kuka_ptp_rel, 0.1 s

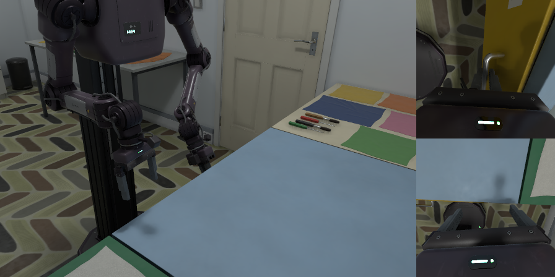R joints -24 -3 5 123 -6 -89 -7, 356 -238 877, 16 0 -99, 13 -99 2, 110. L joints -3 36 -69 91 28 -43 142, 320 144 691, 51 0 -86, 86 -1 51, 15. Torso joints 831. Base. Camera 984 -766 1425, -53 72 -45, 80 60 2

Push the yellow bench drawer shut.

L: PTP_REL {A1 0.18, A2 -0.09, A3 -0.08, A4 -0.30, A5 0.17, A6 0.50, A7 -0.24}
L: GRIP(14.5)
